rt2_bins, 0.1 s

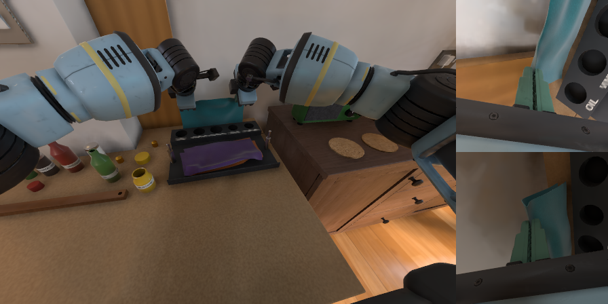R 773 -160 135, 71 0 -70, -70 -1 -71, 2. L 773 17 137, 71 1 -71, -71 0 -71, 2. Base. Head -11 43. Camera 250 -17 369, 72 -15 -68, -20 -98 0

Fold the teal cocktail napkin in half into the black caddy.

0 126 128 128 128 128 128 255 126 128 127 128 128 128 252 128 128 128 128 128
